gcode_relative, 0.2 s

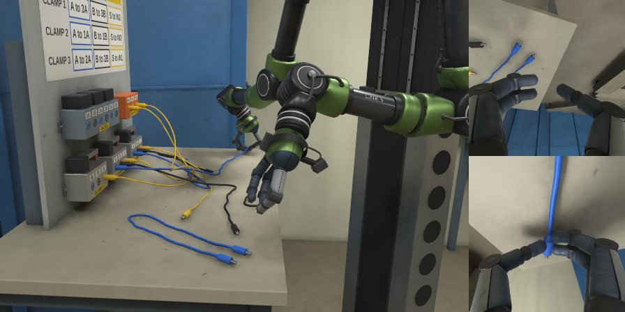R 12 -659 11, -13 -15 -98, 73 -69 0, 6, tips 0 -9 126, 12 14 130, -12 13 131. L 429 188 133, 37 -13 -92, 34 94 0, 26, tips 0 22 129, 12 -21 131, -12 -21 130. Base. Camera 764 797 405, -41 -88 -25, -91 43 1

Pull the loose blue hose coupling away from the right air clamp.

T1 G91 G1 X-0.4 Y-0.1 Z-2.3 A0.0 B0.0 C0.0 S0.0
